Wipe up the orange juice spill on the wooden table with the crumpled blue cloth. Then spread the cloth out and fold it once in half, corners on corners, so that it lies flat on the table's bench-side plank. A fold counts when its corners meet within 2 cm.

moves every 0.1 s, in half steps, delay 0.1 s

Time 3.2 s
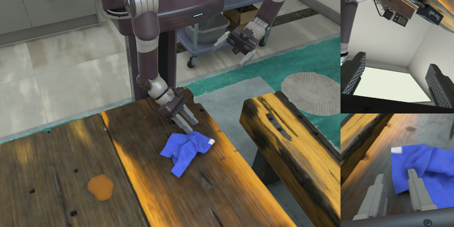C546 R523706430567564462451500413034e482601457 L548653462436507424575528440094e592581501

R504504502
R506506502
R508506502
R506506504
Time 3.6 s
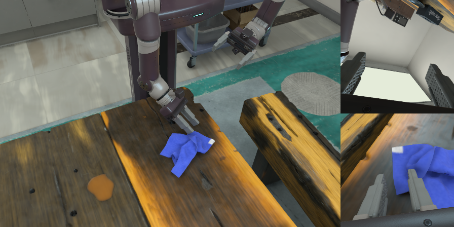C546 R525708430567564462451500413034e483602457 L548653462436507424575528440094e592581501

R504506504
R500508502
R498510500
R498510500
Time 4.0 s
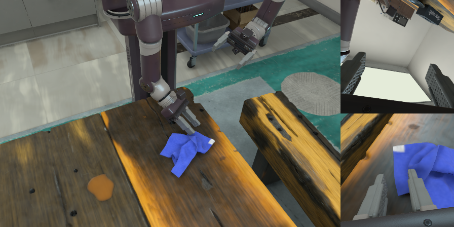C546 R525710431567564462451500413034e484604458 L548653462436507424575528440094e592581501

R498510502
R498510502
R498510502
R500510502
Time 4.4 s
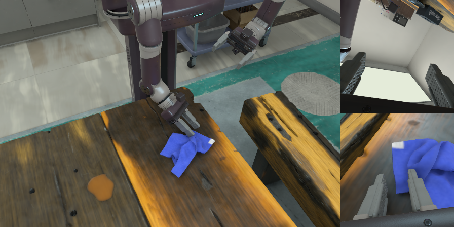C546 R525712431567564462451500413034e484606457 L548653462436507424575528440094e592581501

R498498500
hold
R500500500
R500500502
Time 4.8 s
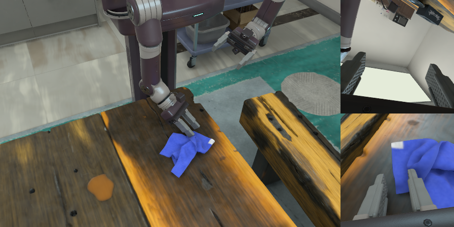C546 R525712430567564462451500413034e484607457 L548653462436507424575528440094e592581501

hold
hold
R500500502500500500466
hold
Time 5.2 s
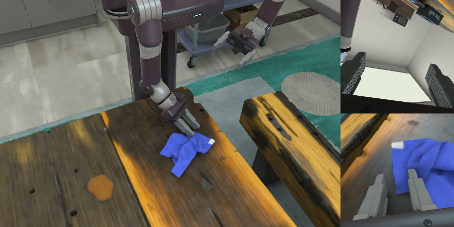C546 R525712430567564462451500413022e484607457 L548653462436507424575528440094e592581501

hold
hold
hold
R498482504
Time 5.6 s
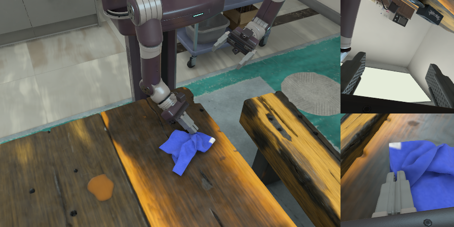C546 R525712430567564462451499413003e484606457 L548653462436507424575528440094e592581501

R498456502
R500454502
R500474500
hold
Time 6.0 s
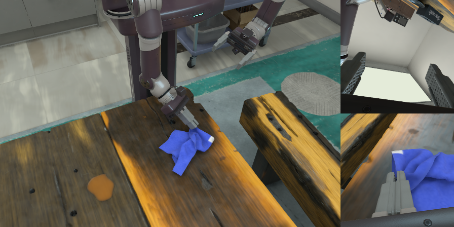C546 R525705431566564462451500413003e484600458 L548653462436507424575528440094e592581501

R498498500
hold
hold
R482458489500504500500
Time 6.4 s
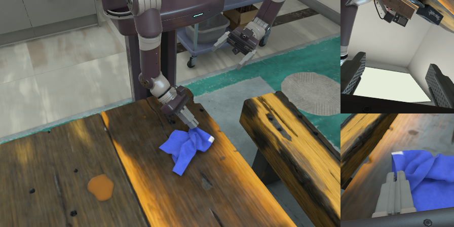C546 R525705431567564462451500413003e483599458 L548653462436507424575528440094e592581501

R465416475500510500500
R457398471500512500500
R457400469500512498500
R455402467500514498500
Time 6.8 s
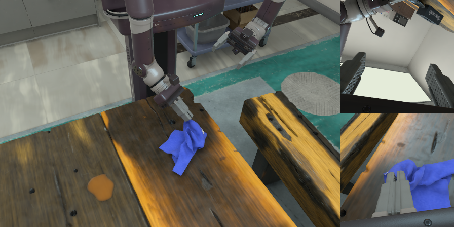C546 R518688426564564458445500417003e478585459 L548653462436507424575528440094e592581501

R451406464500514500500
R443412458500514500500
R434422452500514498500
R426436444500516498500
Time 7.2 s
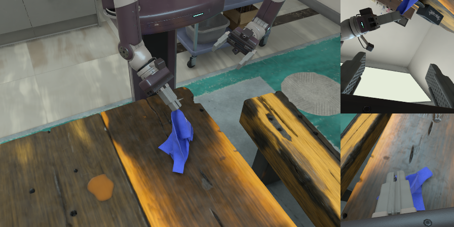C546 R506669418560564451437500422003e469567464 L548653462436507424575528440094e592581501

R418450441500516500500
R412462437500514500500
R408470435498514500500
R408474435498516500500
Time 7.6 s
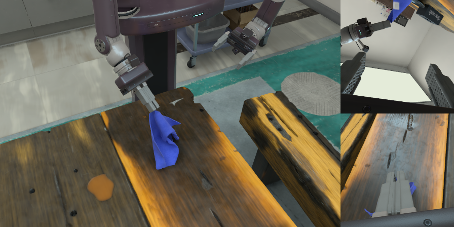C546 R489659405555564446430501429003e459559464 L548653462436507424575528440094e592581501

R406476435500516500500
R406476435500514500500
R406478435498514502500
R406486435498516502500
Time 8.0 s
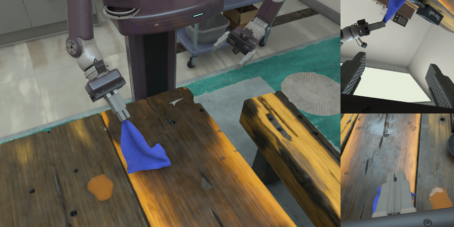C546 R469655391550563441423501436003e449558460 L548653462436507424575528440094e592581501

R408498435498516500500
R414518441
R422540448
R431556454
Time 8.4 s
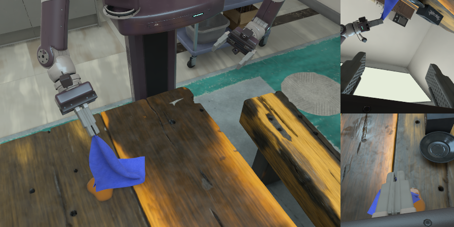C546 R450657378546563437419500441003e440563453 L548653462436507424575528440094e592581501

R439566460
R457576473
R480582491
R512576514
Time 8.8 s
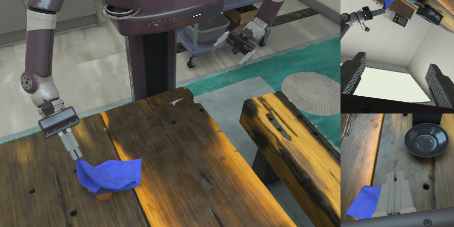C546 R439672371546563437419500441003e431578445 L547653462436508424575528440094e592581501

R541566533
R555560542
R555560542500502500500
R545562533
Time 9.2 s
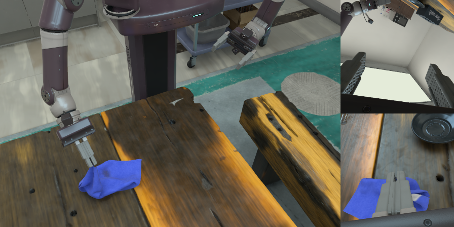C546 R448687377545563436418500442003e433589444 L548653462436507424575528440094e592581501

R529566521
R496558496
R471550475
R473552471
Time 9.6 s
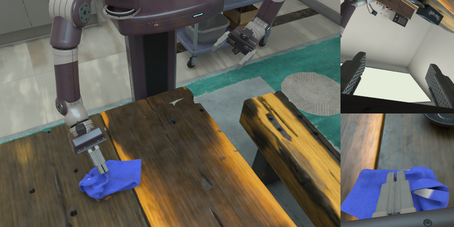C546 R451701378545563437418500442003e435600442 L548653462436507424575528440094e592581501

R489552478
R500532490
R500510498500502502500
hold
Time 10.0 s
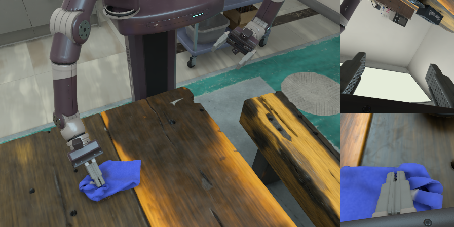C546 R449709374545563436418500442003e434611440 L548653462436507424575527440094e592581501

hold
hold
R500502502
R504502506
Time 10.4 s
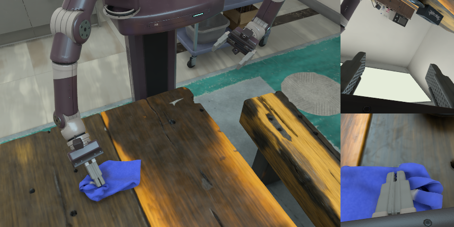C546 R449709374545563436418500443003e434611440 L548653462436507424575528440094e592581501

R510502512
R516502509502502500500
R518502495
R511502480
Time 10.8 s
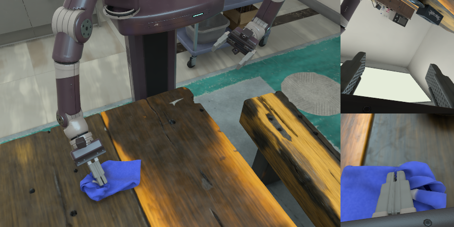C546 R451709374544563436418500443003e436611440 L548653462436507424575528440094e592581501

R499500472
R485500472
R469500483
R460500501
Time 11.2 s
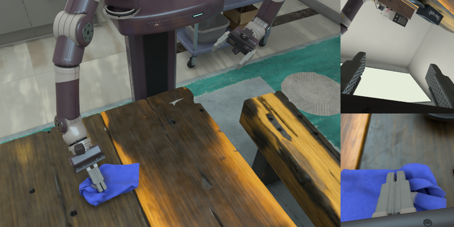C546 R450710369544563437418500443003e436613438 L548653462436507424575528440094e592581501

R459500521
R467500537
R482500549
R498502554
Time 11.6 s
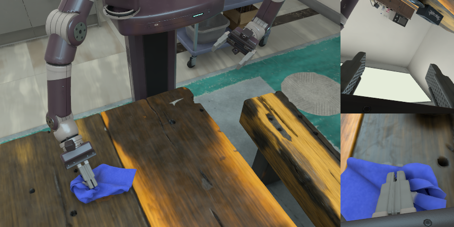C546 R442709374544563436418500443003e431613440 L548653462436507424575528440094e592581501

R518502553
R535500543
R551500522
R558500500
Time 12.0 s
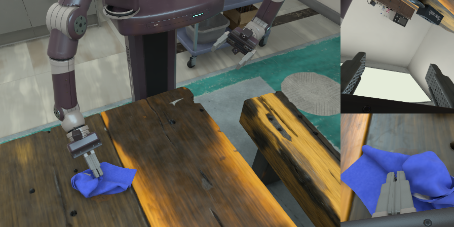C546 R447710383544563436417500444003e431609444 L547653462436507424575527440094e592581501

R555502478
R547502461
R532502445500500500500
R514502438
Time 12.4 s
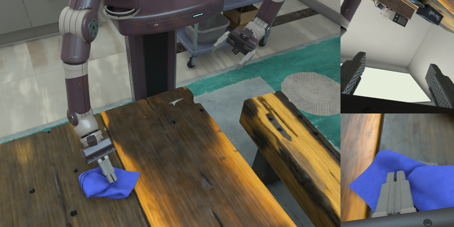C546 R458711377544563437418500443003e439611441 L548653462436507424575528440094e592581501

R494504434
R472504441
R451502458
R437502478
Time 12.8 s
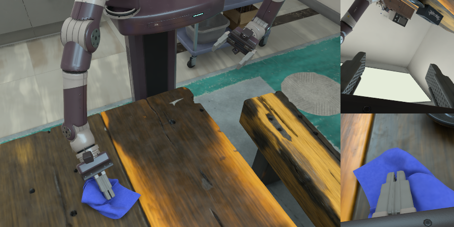C546 R456712363545563437418501443003e440616436 L548653462436507424575528440094e592581501

R432502502
R435502524
R443502544
R458502559
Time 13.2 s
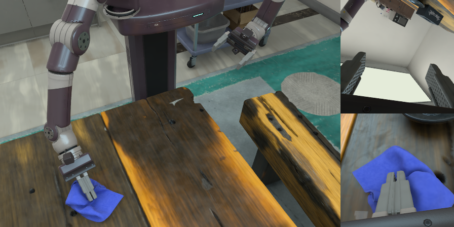C546 R441712366544563436418500443003e430618438 L548653462436507424575528440094e592581501

R474500569
R492500572
R510500572
R530502565
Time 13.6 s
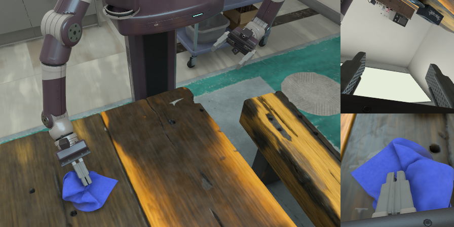C546 R438712378544563436418500443003e427614442 L547653462436507424575527440094e592581501

R550502550
R563502532
R568502508
R566502486
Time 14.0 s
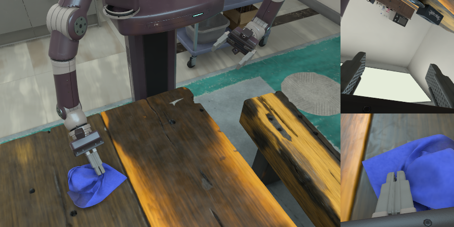C546 R448712386544563436417500444003e431611444 L547653462436507424575527440094e592581501

R557502466
R545504453
R528504441
R508502438
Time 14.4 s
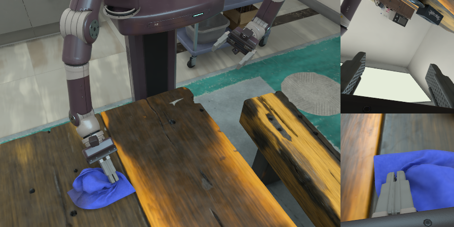C546 R459712377544563436418500443003e440612440 L548653462436507424575528440094e592581501

R486504438
R464502447
R445502470
R440502498
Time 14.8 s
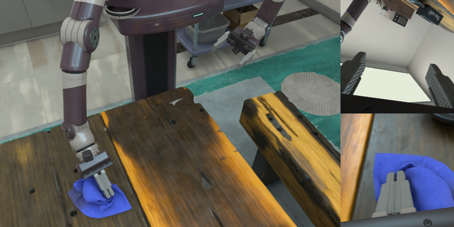C546 R455712365545563437418500443003e440616436 L548653462436507424575528440094e592581501

R449502530
R470502551
R498502560
R522502559
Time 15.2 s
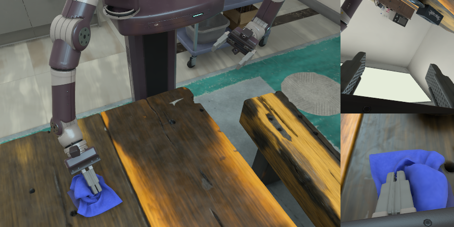C546 R446712371544563436418500443003e433616439 L547653462436507424575527440094e592581501

R538502553
R539502543
R525502525
hold
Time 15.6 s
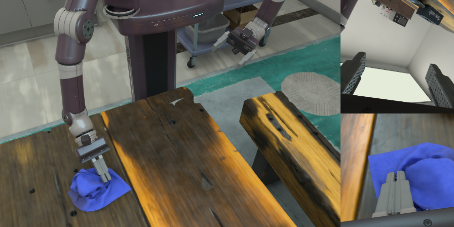C546 R453712380544563436418500443003e436612441 L548653462436507424575528440094e592581501

hold
hold
R508462512502498500500
R515426520
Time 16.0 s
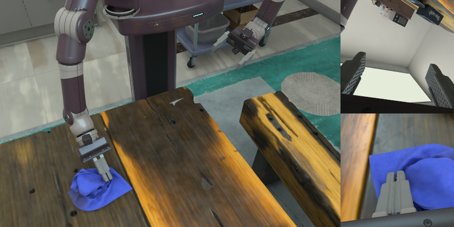C546 R453712380544563436418500443003e436612441 L547653462436507424575528440094e592581501

R519406521502496502500
R521406523
R523408525502496500500
R527412529502494500500
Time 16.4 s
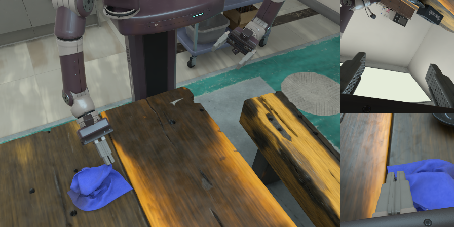C546 R457693385544565438419499442003e439593444 L548653462436507424575528440094e592581501

R533416535502494500500
R541422543502496500500
R546426549502496500500
R548430553504496500500
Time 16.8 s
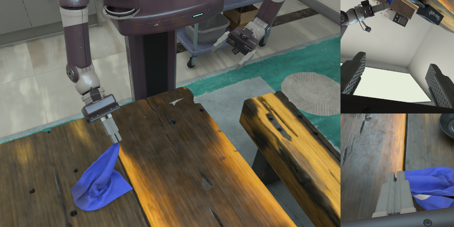C546 R464675392545566440420500440003e444575451 L548653462436507424575528440094e592581501

R546430553504494500500
R544436549
R527460533
R510484514
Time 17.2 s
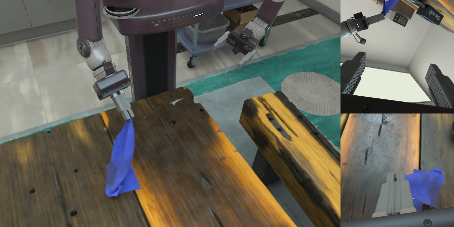C546 R474662402546567442421500438003e451560461 L548653462436507424575528440094e592581501

hold
hold
hold
R500498504
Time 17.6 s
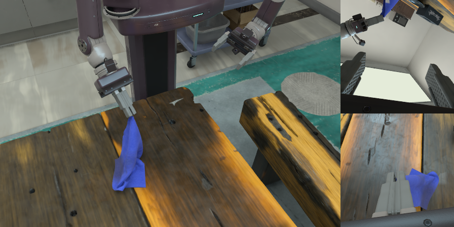C546 R474661402547567443422501438003e452559462 L548653462436507424575528440094e592581501

hold
hold
hold
hold
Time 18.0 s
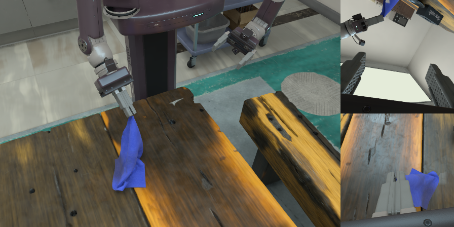C546 R474661403547567442422501438003e452559462 L548653462436507424575528440094e592581501

R527480523500496500500
R557464546498494500500
R570458556498494500500
R572460558500492498500
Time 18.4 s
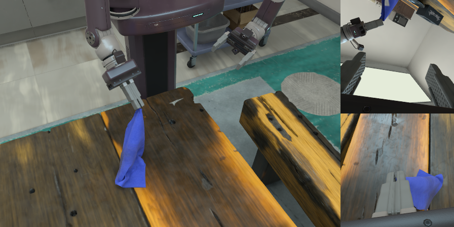C546 R482657408548567443423500436003e455555467 L547653462436507424575528440094e592581501

R572464554500490498500
R563476542500488498500
R530512507500488498500
R493548470498490496500
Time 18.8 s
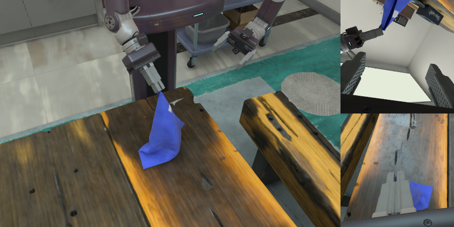C546 R496651418551566446428500431003e462549477 L548653462436507424575528440094e592581501

R466564449498492498500
R458560445498494500500
R454554447498496500500
R454548447498496500500
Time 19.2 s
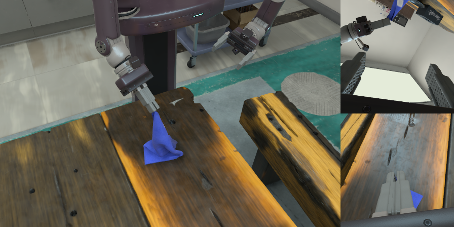C546 R490664407556565449432500427003e459560463 L548653462436507424575528440094e592581501

R454546447498494500500
R454546447
R452546445498496500500
R456544449498496500500
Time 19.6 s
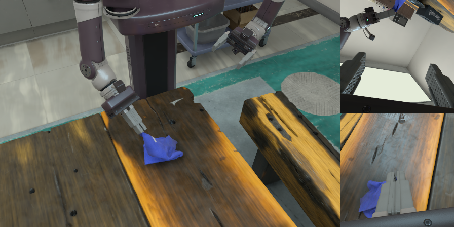C546 R480674395558564450435500424003e451572452 L548653462436507424575528440094e592581501

R471528469500496500500
hold
hold
R500498504
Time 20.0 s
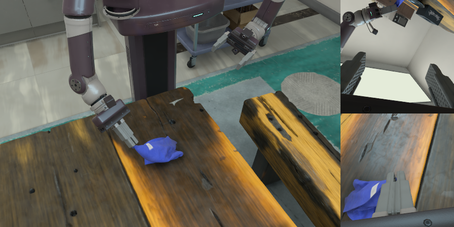C546 R475679389559564452437500423003e447579446 L547653462436507424575528440094e592581501

hold
hold
L500500500
L502506496502498496500
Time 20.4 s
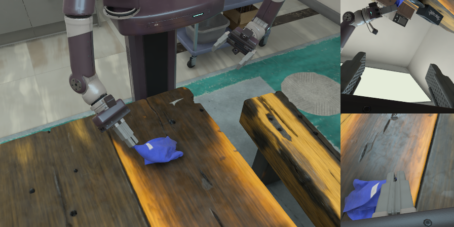C546 R475679389559564452437500423003e447579446 L548653462436507424575528440094e592581501

L506514490506494492500
L509524484510492490500
L515534476512488486500
L521542467515484482500
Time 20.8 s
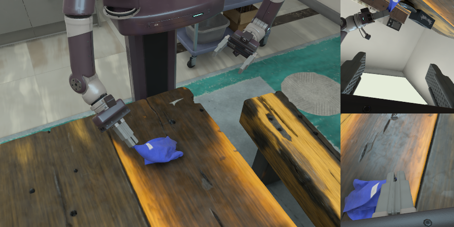C546 R475679389559564452437500423003e447579446 L549658459440515421579526445094e591581500

L525548465519480477500
Re498494484 L531554465523478475500e462490487
L539556465525474473500
L545558467529468473500
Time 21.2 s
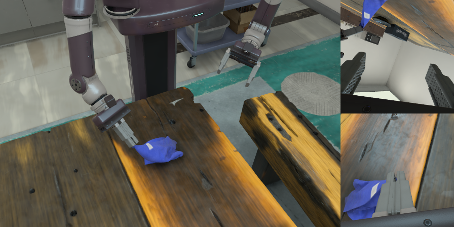C546 R475679389559564452437500423003e446578444 L556671450459538417591517463094e583579495

L549558472531464475500
L551554478533462475500e447484482
L552548488535458479500
L550542502538450485500
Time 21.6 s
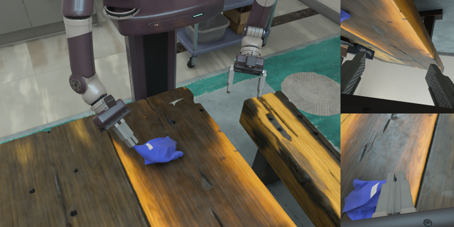C546 R475679389559564452437500423003e446578444 L566682444485559421599507487094e576578492

L561540516540442491500
L569542532540432499500
L564540548540424507500
L542536557537420517500
